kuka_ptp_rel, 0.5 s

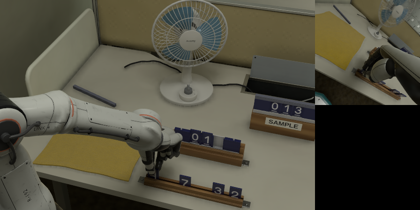R joints 12 -15 143 36 29 -71, 468 2 68, -1 0 -100, 96 30 -1, 0, tips 21 56 176, 33 78 178, 8 78 177, -14 58 82, -30 58 75. Torso joints 359. Base. Camera -326 -580 1046, 65 46 -60, 57 -82 -1

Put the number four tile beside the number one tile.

PTP_REL {A1 0.35, A2 -3.85, A3 -7.30, A4 -14.51, A5 10.41, A6 10.16}
SET_ring({ring_x -0.4, ring_y 1.4, ring_z -2.5})
SET_little({little_x -0.7, little_y 1.4, little_z -2.1})
